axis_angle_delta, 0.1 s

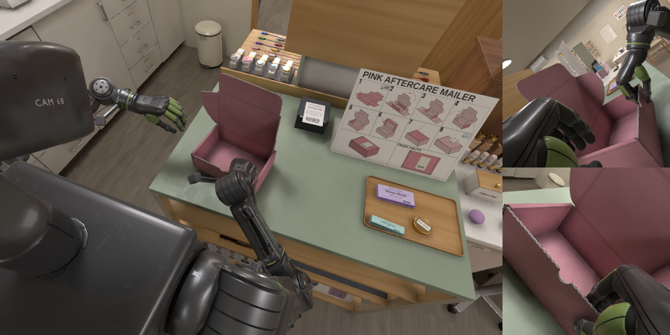R 388 -75 903, 11 1 -99, 98 18 11, 0, tips 16 40 123, 20 54 125, 4 50 125, -12 45 121, -28 49 109. L 450 161 987, 13 -56 -82, -18 80 -57, 21, tips 15 -29 125, 21 -65 126, 4 -65 125, -13 -65 122, -28 -67 109. Base. Camera 23 -218 1580, 53 15 -83, 35 -94 5

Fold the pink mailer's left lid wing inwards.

right position: 0.4 0.2 0.0; thumb: 0.0 2.7 -1.4; index: -0.1 -1.9 -0.9; middle: 0.1 -0.8 -0.5; ring: 0.0 -0.3 -0.2; little: 0.0 0.1 0.0
left position: 0.0 0.0 0.0; rotation: 0.57 -0.80 0.21 0.1; gripper: 2.0; thumb: 0.0 0.0 0.0; index: 0.0 0.0 0.0; middle: 0.0 0.1 0.0; little: 0.0 0.0 0.0
base: 0.0 0.0 0.0
